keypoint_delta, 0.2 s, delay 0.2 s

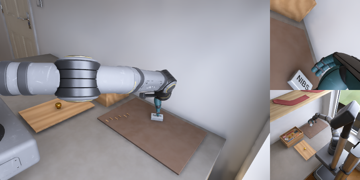R 139 417 624, 10 99 -1, 11 0 99, 43, tips 12 12 105, 17 67 106, 3 68 105. Base. Camera 472, 4 46 89, 100 -9 0

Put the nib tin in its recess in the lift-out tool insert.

R500521501500499505500499496t500500500i500500500m500500500 B500500500
